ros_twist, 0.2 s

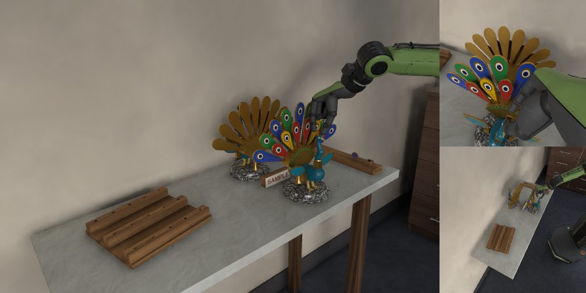R 397 -304 995, 19 21 -96, 66 -75 -3, 9, tips 15 31 125, 15 64 126, 7 45 65, -10 41 59. Base. Camera 482 633 1317, 19 -91 -37, -98 -18 -6

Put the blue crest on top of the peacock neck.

twist: {linear: {x: -0.025, y: -0.008, z: 0.103}, angular: {x: -0.04, y: 0.03, z: -0.19}}
gripper: {position: 0.012}
thumb: {thumb_x: 0.000, thumb_y: 0.000, thumb_z: 0.000}
index: {index_x: 0.000, index_y: 0.000, index_z: 0.000}
middle: {middle_x: -0.002, middle_y: -0.003, middle_z: 0.009}
ring: {ring_x: 0.000, ring_y: -0.006, ring_z: 0.016}
cmd_vel: {linear: {x: 0.000, y: 0.000}, angular: {z: 0.00}}
